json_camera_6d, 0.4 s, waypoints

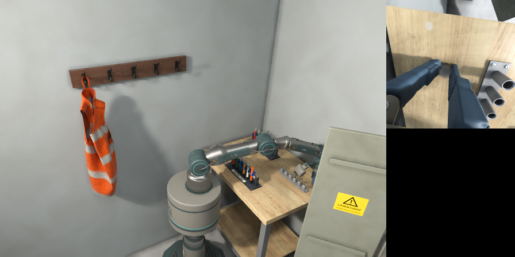R 803 361 1819, 4 87 50, -95 18 -24, 23. Base. Camera 1218, 0 -87 -49
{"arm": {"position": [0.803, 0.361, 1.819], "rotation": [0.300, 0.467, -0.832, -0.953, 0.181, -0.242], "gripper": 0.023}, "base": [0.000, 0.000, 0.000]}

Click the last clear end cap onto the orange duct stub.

{"arm": {"position": [0.793, 0.344, 1.809], "rotation": [0.300, 0.467, -0.832, -0.953, 0.181, -0.242], "gripper": 0.000}, "base": [0.000, 0.000, 0.000]}
